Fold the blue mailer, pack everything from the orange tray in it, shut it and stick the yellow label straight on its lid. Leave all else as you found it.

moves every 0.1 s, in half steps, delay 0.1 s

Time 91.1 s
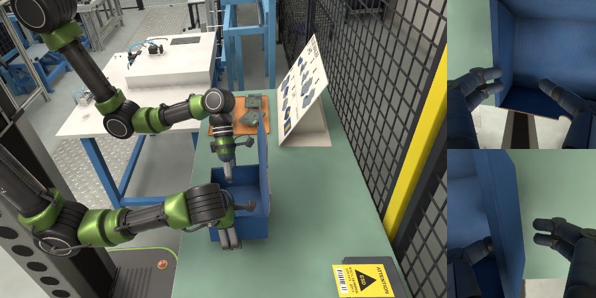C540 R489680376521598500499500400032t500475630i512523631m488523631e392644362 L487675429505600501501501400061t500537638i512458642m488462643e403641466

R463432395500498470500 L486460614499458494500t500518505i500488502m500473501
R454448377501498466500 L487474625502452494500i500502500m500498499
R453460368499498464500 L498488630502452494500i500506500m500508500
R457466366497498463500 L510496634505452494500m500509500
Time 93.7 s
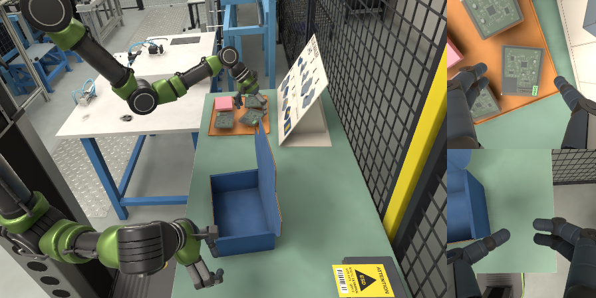C540 R479665345550587500500500400030t500476630i512523631m488523631e377646361 L510680526510598514582500443100t500559646i512442647m488442647e413636491

hold
hold
hold
L500538497500498500500t500499500i500501500
R498500499 L498572496t500491500i500510500m500509500
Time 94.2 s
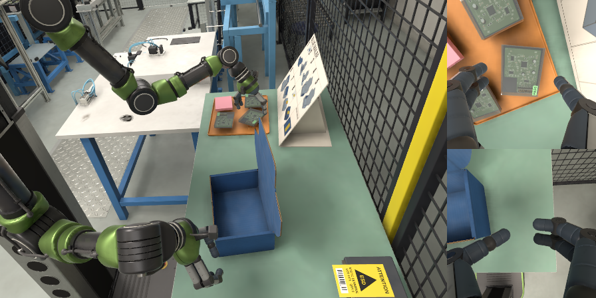C540 R479665345550587500500500400030t500476630i512523631m488523631e377646361 L510680526510598514582500443100t500559646i512442647m488442647e413636491

L498574496t500489500i500512500m500511500
L497546498500498500500t500489500i500512500m500511500
L498518499t500489494i500512493m500511495
Lt500489490i500512488m500511490
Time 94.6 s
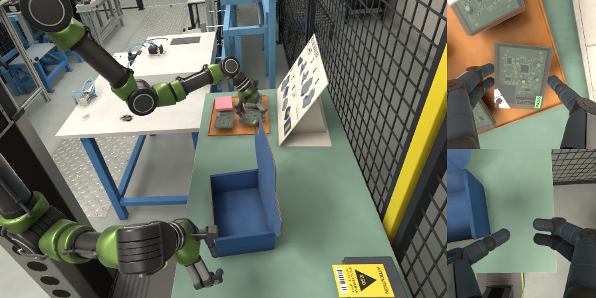C540 R479665345550587500500500400030t500476630i512523631m488523631e377646361 L510690525510599514583500444077t500547646i512454646m488453647e412636490

Lt500493494i500506494m500510490
Lt500494503i500502504m500502503
Lt500491506i500504507m500503507
Lt500488504i500507505m500506506
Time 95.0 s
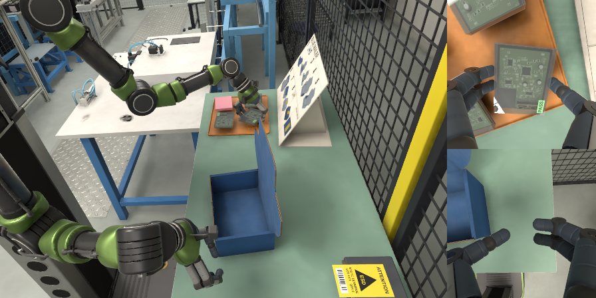C540 R479665345550587500500500400030t500476630i512523631m488523631e377646361 L510690525510599514583500444073t500546642i512456642m488456642e412636490

Li500509501m500509502
Lt500490499i500510499m500510499
Lt500490498i500510498
hold
hold
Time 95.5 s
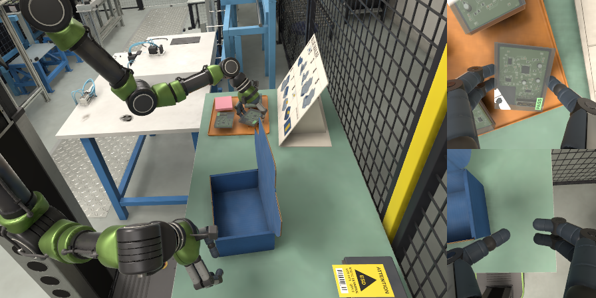C540 R479665345550587500500500400030t500476630i512523631m488523631e377646361 L510690525510599514583500444071t500545644i512457645m488457645e412636490

hold
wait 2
L496496499
hold
hold
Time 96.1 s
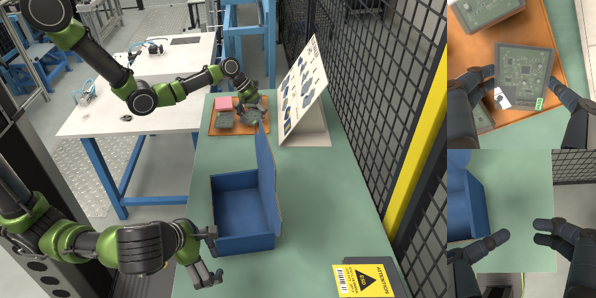C540 R479665345550587500500500400030t500476630i512523631m488523631e377646361 L510690525510599514583500444071t500545643i512457644m488457645e412636490

hold
hold
L496454495
L493416485500504500500
L483402453500512500500
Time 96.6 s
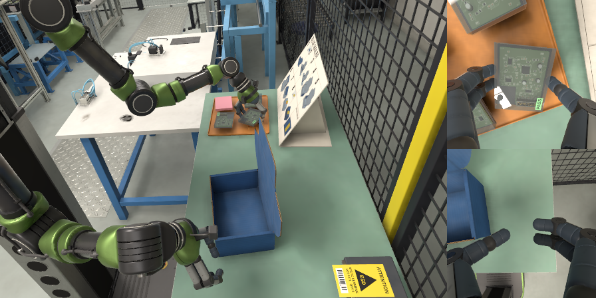C540 R479665345550587500500500400030t500476630i512523631m488523631e377646361 L510689525510599514583500444071t500545643i512457644m488457645e412637490

L466418418500522500500
L455446390500528500500
L448468375500532500500
L446480368500534500500
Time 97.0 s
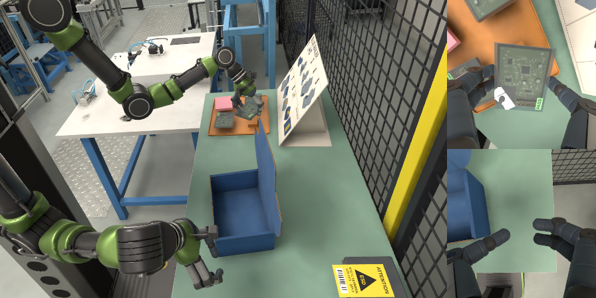C540 R479665345550587500500500400030t500476630i512523631m488523631e377646361 L506676515511598513578500437071t500545643i512457644m488457645e408639486

L445486365499536502500
L444488364499536502500
L445488365499536502500
L445488365500536500500
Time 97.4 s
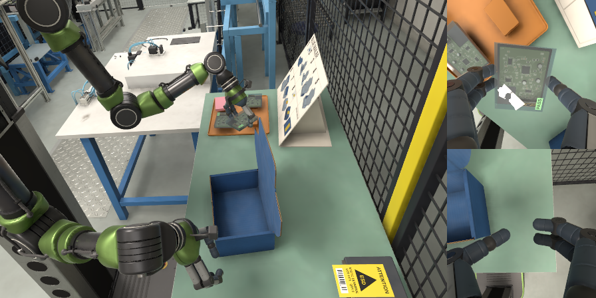C540 R479665345550587500500500400030t500476630i512523631m488523631e377646361 L498673494514598511564500423071t500545643i512457644m488457645e399642479

L445488365500536500500
L445488365499536502500
L445488365499534502500
L453488366497534500500
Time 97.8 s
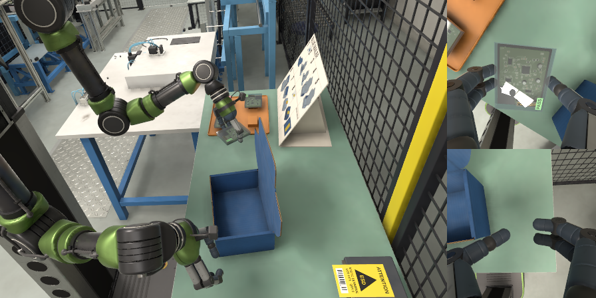C540 R479665345550587500500500400030t500476630i512523631m488523631e377646361 L490671473516598509548501412071t500545643i512457644m488457645e391644474

L462490363497532500500
L477492359497528500500
L491496357499526502500
L506496358500522500500
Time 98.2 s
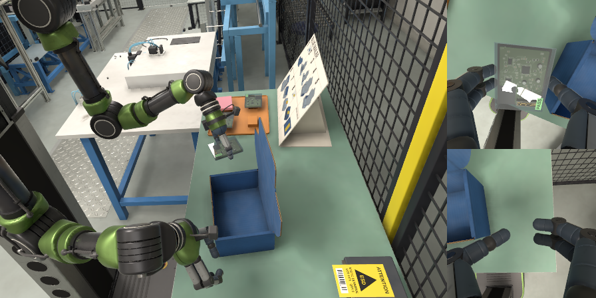C540 R479665345550587500500500400030t500476630i512523631m488523631e377646361 L483670451516598506532500405071t500545643i512457644m488457645e388645472

L516498357498520499500
L518498357498518499500
L520500358497518500500
R497498500 L519508360497518500500
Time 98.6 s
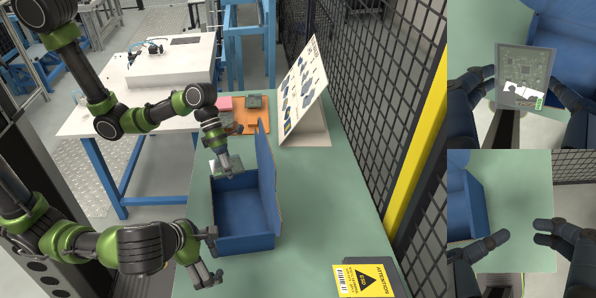C540 R479665345550587500500500400030t500476630i512523631m488523631e377646361 L485670428517598504521501402071t500545643i512457644m488457645e394644467

L519520367498518499500
L514556393498514499500
L509588427498510499500
L505602464
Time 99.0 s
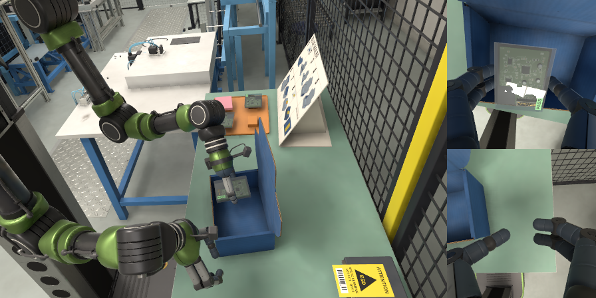C540 R479665344550587500500500400030t500476630i512523631m488523631e377646361 L488673407517599503512501401071t500545643i512457644m488457645e402641460

L501596486
L498580499
L498564503
L498542503
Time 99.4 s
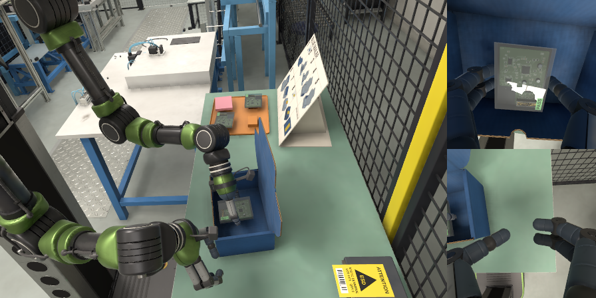C540 R479665344550587500500500400030t500476630i512523631m488523631e377646361 L489688402517599502509500400071t500545643i512457644m488457645e402641459

hold
hold
hold
hold
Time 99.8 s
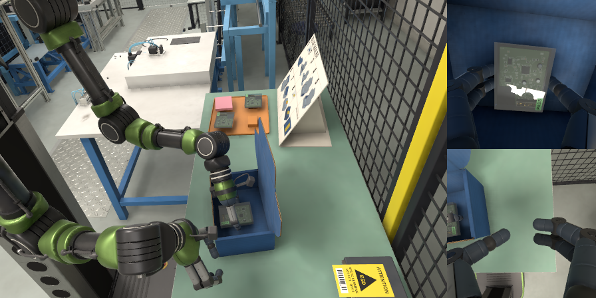C540 R479665344550587500500500400030t500476630i512523631m488523631e377645361 L489693402517598502509500400071t500545643i512457644m488456645e401641459

Lt500492500i500506500m500506500
Lt500497500i500502500m500502500
Lt500501501i500499501m500499501
Lt500502502i500498502m500498502
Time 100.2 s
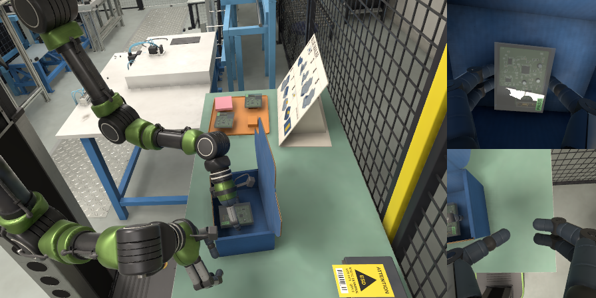C540 R479665344550587500500500400030t500476630i512523631m488523631e377646361 L489693402517599502509501400073t500546644i512456644m488456644e401641459

Lt500503502i500497502m500496502
Lt500504501i500496501m500495502
Lt500510500i500490500m500486501
Lt500511500i500488500m500481501
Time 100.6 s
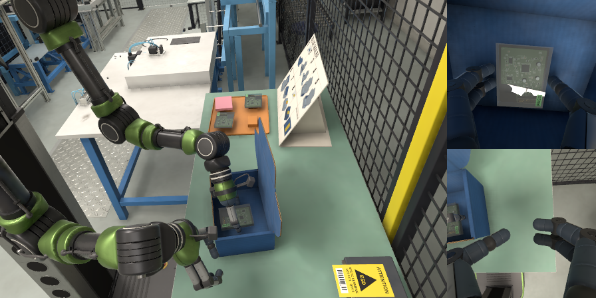C540 R479665344550587500500500400030t500476630i512523631m488523631e377646361 L489692402517598502509501400080t500550645i512452646m488455646e401641459

Li500491500m500479500
Lm500481499
L496506505m500486498
Lm500492499
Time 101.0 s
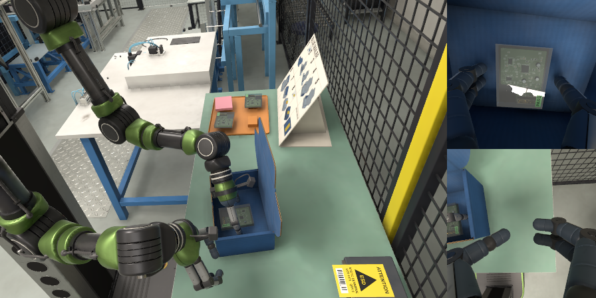C540 R479665344550587500500500400030t500476630i512523631m488523631e377646361 L489693402517598502509501400103t500560646i512442647m488438646e402641459

Lm500498500
Lt500497500i500502500m500503501
L498492503t500493501i500505501m500509502
L498454503t500490501i500507501m500512503
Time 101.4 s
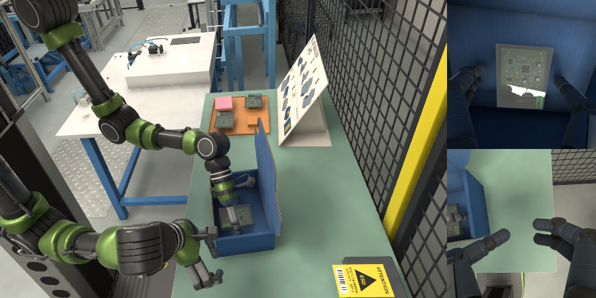C540 R479665344550587500500500400030t500476630i512523631m488523631e377646361 L489693402517598502509500400106t500559645i512442647m488431645e401641459

L498410506m500512502
L496378519498496499500t500506499i500496499m500504499
L492374538500494500500i500494499m500500499
L485402574500486500500
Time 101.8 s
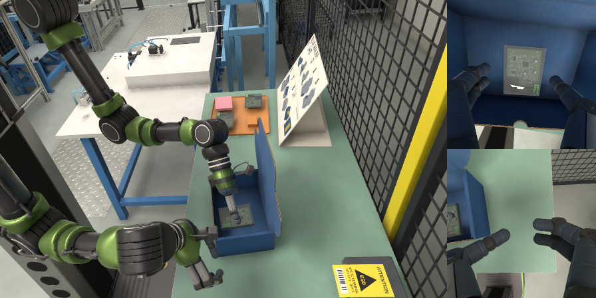C540 R479665344550587500500500400030t500476630i512523631m488523631e377646361 L489680403518598501510500401094t500555646i512445647m488443647e402641459

L482436606502480501500
L477468632502474501500
L474486643502474501500
L475494645500472500500
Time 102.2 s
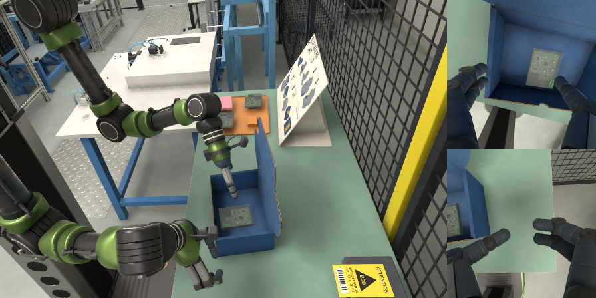C540 R479665344550587500500500400030t500476630i512523631m488523631e377646361 L486670419517598503521500402101t500559645i512442646m488442647e398642463

L475498645500472500500
L476498647502468501500
L479500643502464501500
L484500640502460501500
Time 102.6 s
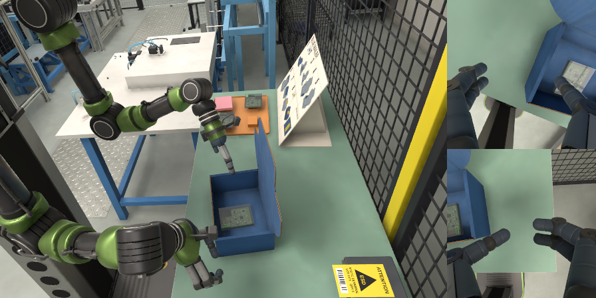C540 R479665345550587500500500400030t500476630i512523631m488523631e377646361 L483669443516599505536499407101t500560645i512442646m488442647e389645470

L489500633503454500500
L493500624503452500500
L497500615503450500500
L500500612501450498500
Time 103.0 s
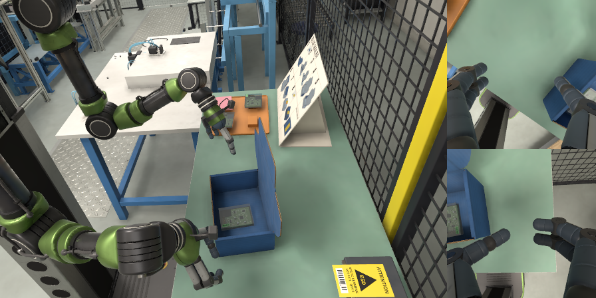C540 R479665345550587500500500400030t500476630i512523631m488523631e377646361 L481669464514599509557500418101t500560645i512442646m488442647e383645472

L499500609500450500500
L499500609500450500500
L500500607502450501500
L500498607503448500500
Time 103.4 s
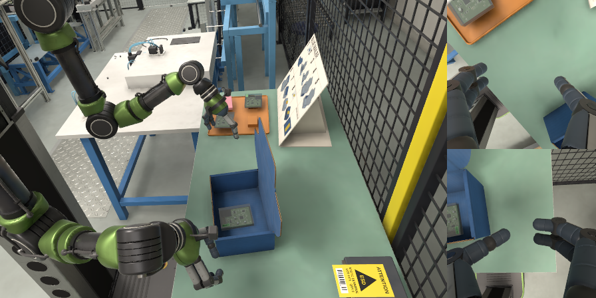C540 R479665345550587500500500400030t500476630i512523631m488523631e377646361 L482670481511599512577499437101t500560645i512442646m488442647e382645473

L500498607503448500500
L499500609503450500500
L501502610501450498500
L499508616501450498500
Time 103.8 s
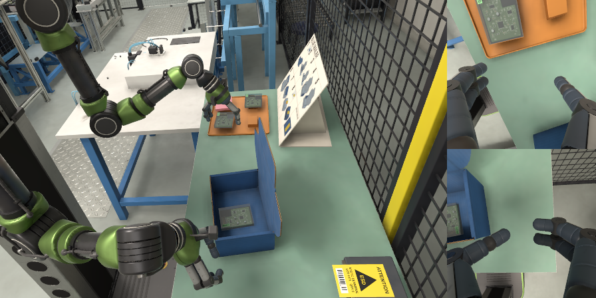C540 R479665345550587500500500400030t500476630i512523631m488523631e377646361 L482670498507599515592500461101t500560645i512442646m488442647e384645475

L498518620502454501500
L495542621502464501500
L493558614503478500500
L491552580501488498500
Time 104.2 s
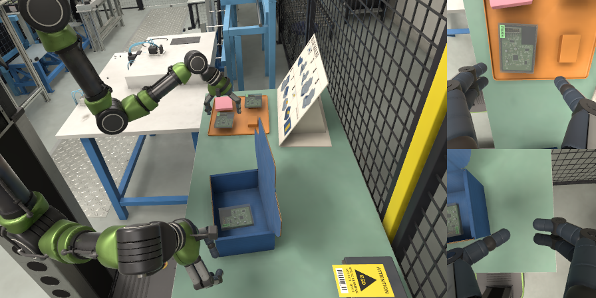C540 R479665345550587500500500400030t500476630i512523631m488523631e377646361 L482674517503599516599500483101t500560645i512442646m488442647e387645478

L494532545
hold
hold
hold
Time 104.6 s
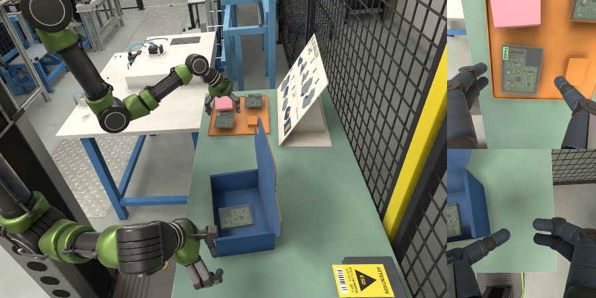C540 R479665345550587500500500400030t500476630i512523631m488523631e377646361 L481679525503599517599500487101t500560645i512442646m488442647e388645479

hold
L497540498t500495500i500505500m500504500
L498574496t500487500i500512500m500511500
L496574495t500487500i500513500m500511500
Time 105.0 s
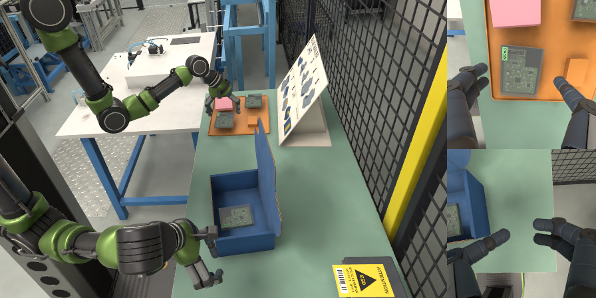C540 R479665345550587500500500400030t500476630i512523631m488523631e377646361 L482682525503599517599500487096t500557645i512444646m488444647e388645479

Lt500488496i500512496m500511498
L497518498t500488489i500512490m500512492
Lt500492492i500506495m500513487
Lt500496503i500503503m500502502
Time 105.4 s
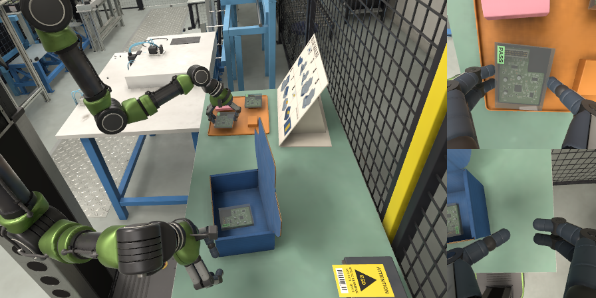C540 R479665345550587500500500400030t500476630i512523631m488523631e377646361 L481690524503599517599500487072t500545639i512457641m488456642e386645478

Lt500492506i500505505m500503506
Lt500488504i500508503m500506506
Lm500508502
Li500509500
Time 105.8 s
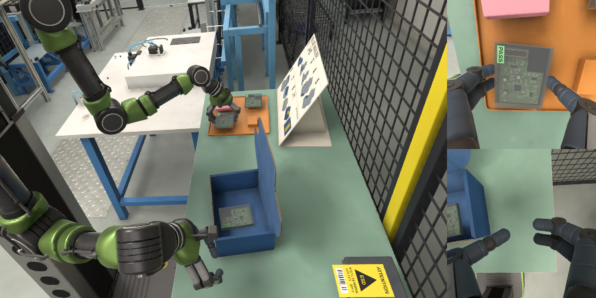C540 R479665345550587500500500400030t500476630i512523631m488523631e377646361 L481689524503598517599499487072t500544643i512456645m488455646e386645478

Lm500508500
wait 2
L498458496500502500500
L499420484500508500500
L500404453500520500500
L498420419500532500500
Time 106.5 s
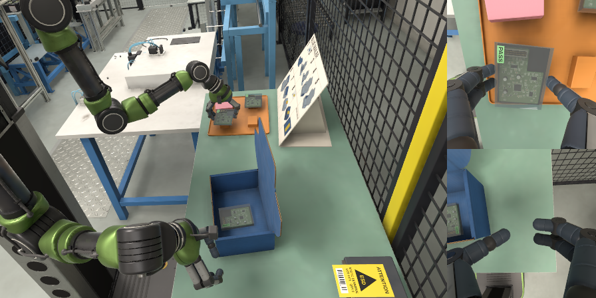C540 R479665345550587500500500400030t500476630i512523631m488523631e377646361 L482683523503598517599499485071t500544644i512456645m488455646e386645478

L496448395500542500500
L495468382500546500500
L497480379499550502500
L497486376499550502500
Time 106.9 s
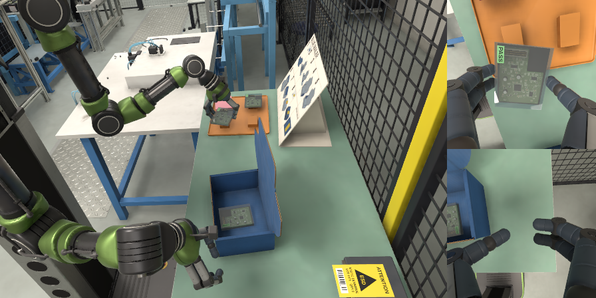C540 R479665345550587500500500400030t500476630i512523631m488523631e377646361 L481674507507598517593500464071t500544644i512456645m488455646e384645476

L499488377499550502500
L497488376500550500500
L496488378498550499500
L496488378498550499500
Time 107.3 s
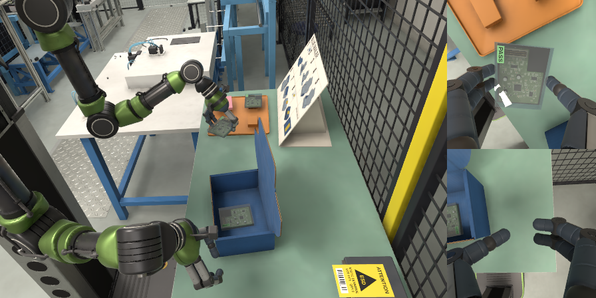C540 R479665345550587500500500400030t500476630i512523631m488523631e377646361 L481672488510598515580501440071t500544644i512456645m488455646e382645474

L497488379497550500500
L499488377499550502500
L501488374499550502500
L502490370497548500500
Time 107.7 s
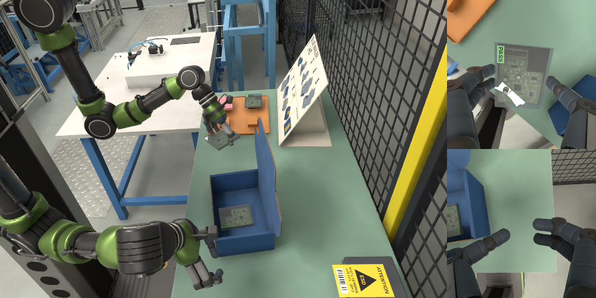C540 R479665345550587500500500400030t500476630i512523631m488523631e377646361 L481671468514598511560501420071t500544644i512456645m488455646e381645473

L504492364497546500500
L509492360498542499500
L513494358498536499500
L517496356498532499500
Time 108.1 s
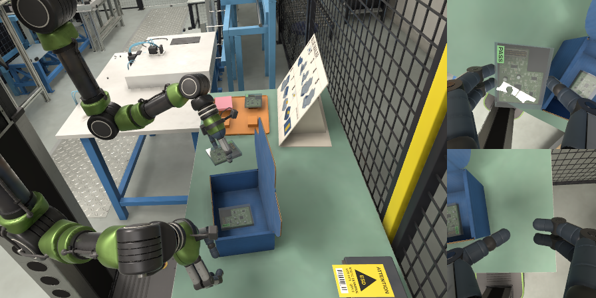C540 R479665345550587500500500400030t500476630i512523631m488523631e377646361 L482670449516598508541500409071t500544644i512456645m488455646e386645471

L520498355497530500500
L521498357497528500500
L520500358499528502500
L520508361500526500500
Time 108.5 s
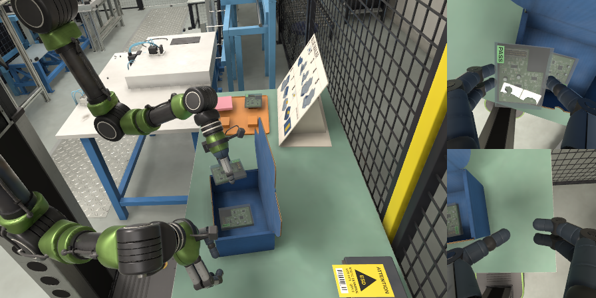C540 R479665344550587500500500400030t500476630i512523631m488523631e377646361 L486670423517599504523500403071t500544644i512456645m488455646e394643466

L517536379498524499500
L513566405498518499500
L506588442498512499500
L501592471
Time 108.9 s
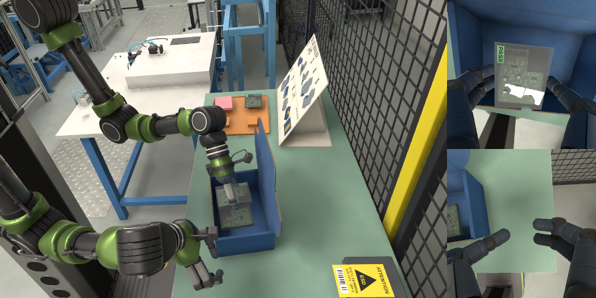C540 R479665344550587500500500400030t500476630i512523631m488523631e377646361 L489676405517599503511501401071t500544644i512456645m488455646e402641459

L499582492
L497566500
L498542503
hold
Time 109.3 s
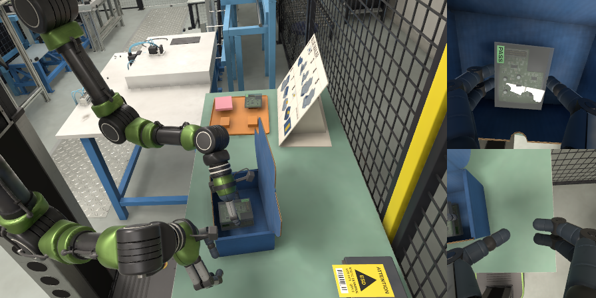C540 R479665344550587500500500400030t500476630i512523631m488523631e377646361 L489688402517598502509501400071t500544644i512456645m488455646e401641459

L499508502
hold
hold
hold
hold
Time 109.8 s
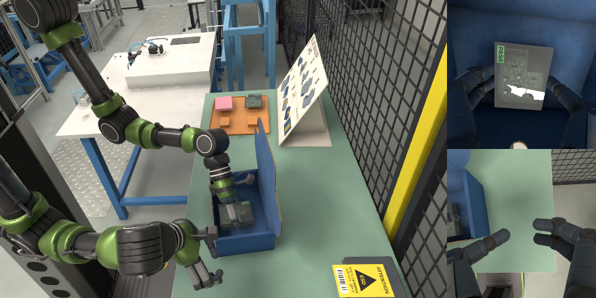C540 R479665344550587500500500400030t500476630i512523631m488523631e377646361 L489690402517598502509500400071t500544644i512456645m488455646e401641459

hold
L500500503
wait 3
Lt500493499i500507499m500506500
Lt500498500i500502500m500502500
Lt500501501i500499501m500499501
Lt500502502i500498502m500498501
Lt500503502i500497502m500497501
Lt500504501i500496500m500496500
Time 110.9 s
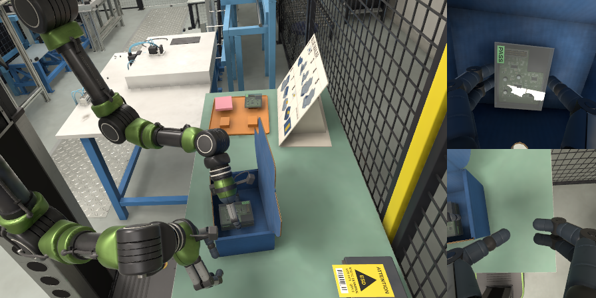C540 R479665344550587500500500400030t500476630i512523631m488523631e377646361 L489691402517598502509500400076t500547645i512454646m488453647e401641459

Lt500511500i500490500m500489500
Lt500511500i500490500
hold
Lt500503500
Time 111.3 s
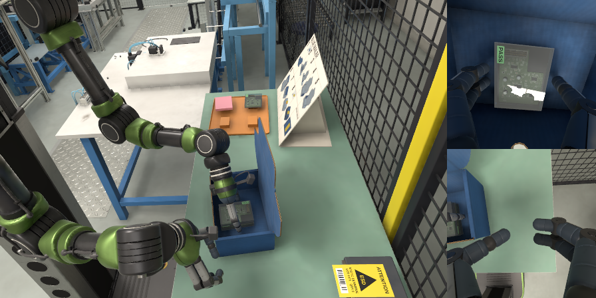C540 R479665344550587500500500400030t500476630i512523631m488523631e377646361 L489691402517598502509500400097t500557645i512444647m488444647e401641459

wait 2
L499490502
L498450503
L497406508
L493382530500496500500
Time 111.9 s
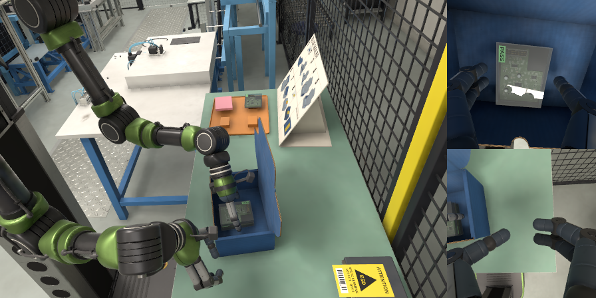C540 R479665344550587500500500400030t500476630i512523631m488523631e377646361 L489687403517598502509500400099t500559646i512442647m488442647e401641459

L488388561500490500500
L483420597499484502500
L477454625500480500500
L476480641500478500500
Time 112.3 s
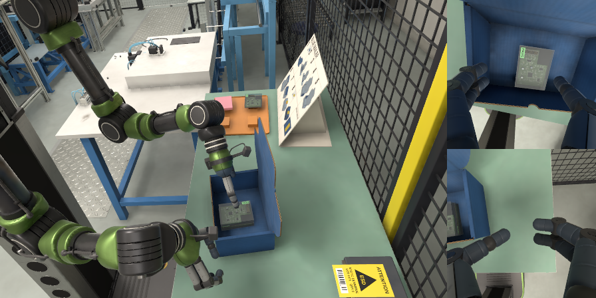C540 R479665344550587500500500400030t500476630i512523631m488523631e377646361 L488672410518598502513500401100t500559646i512442647m488442647e400641461

L472494649502478501500
L474498650502476501500
L476500651502474501500
L486500651502472501500
